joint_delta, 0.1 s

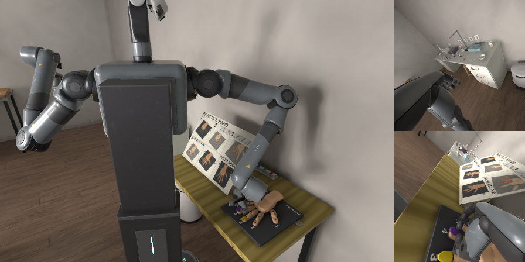R joints -7 83 -115 120 106 77 -49, -41 -367 31, 3 -13 -99, 100 9 2, 2, tips 17 32 108, 25 56 110, 6 45 64, -14 42 57. L joints -6 42 46 140 63 -110 9, 374 450 440, 0 0 -100, -100 0 0, 96, tips 17 13 122, 29 -106 123, 6 -107 125, -18 -107 121. Torso joints 808. Base. Camera -716 -105 716, 91 -9 -42, -10 -99 0

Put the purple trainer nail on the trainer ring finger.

R500494503492503498502498t503515493i499486492m500500500r500500500 L500500500502500499502500 B500500500
